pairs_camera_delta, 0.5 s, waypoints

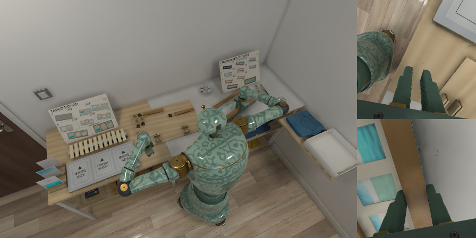R 506 -87 1663, 0 59 81, 61 64 -47, 30. L -206 238 1348, 1 58 82, -59 -66 47, 14. Base. Camera 1382, -1 -58 -82

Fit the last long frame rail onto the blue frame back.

R: position x=+0 y=+5 z=+7 rotation rx=+0.2 ry=-0.1 rz=+0.1 grip=-29 | L: position x=+0 y=+0 z=+0
